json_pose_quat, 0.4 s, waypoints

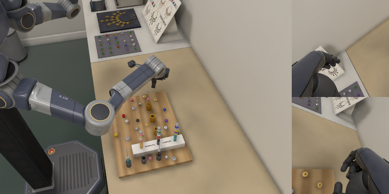R 615 -22 160, -2 4 -100, 50 87 2, 13, tips 17 27 106, 17 67 108, 6 43 74, -10 40 66, -21 39 59. L 505 338 417, 0 0 -100, -100 0 0, 96, tips 15 12 123, 21 -106 124, 4 -106 125, -13 -107 122, -28 -104 102. Base. Camera 390 -814 974, 15 65 -74, 97 -23 -1
{"right": {"position": [0.615, -0.022, 0.160], "rotation": [0.016, -0.257, -0.966, -0.014], "gripper": 0.013, "thumb": [0.017, 0.027, 0.106], "index": [0.017, 0.067, 0.108], "middle": [0.006, 0.043, 0.074], "ring": [-0.010, 0.040, 0.066], "little": [-0.021, 0.039, 0.059]}, "left": {"position": [0.505, 0.338, 0.417], "rotation": [0.000, 0.707, -0.707, -0.001], "gripper": 0.096, "thumb": [0.015, 0.012, 0.123], "index": [0.021, -0.106, 0.124], "middle": [0.004, -0.106, 0.125], "ring": [-0.013, -0.107, 0.122], "little": [-0.028, -0.104, 0.102]}, "base": [0.000, 0.000, 0.000]}

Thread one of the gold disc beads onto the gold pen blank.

{"right": {"position": [0.621, -0.013, 0.048], "rotation": [0.015, -0.160, -0.987, -0.017], "index": [0.017, 0.067, 0.107], "little": [-0.022, 0.039, 0.059]}, "left": {"position": [0.505, 0.339, 0.417]}}
